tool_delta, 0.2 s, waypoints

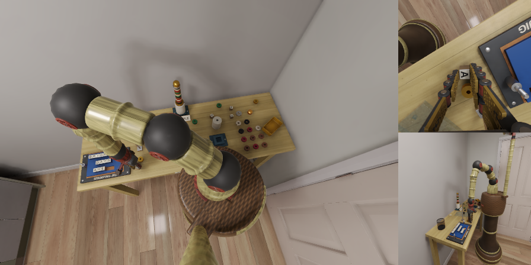R -377 1028 265, 1 100 0, -96 1 28, 21. Camera 1070, 1 90 43, 100 -1 0

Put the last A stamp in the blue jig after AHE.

R500500488500500501492
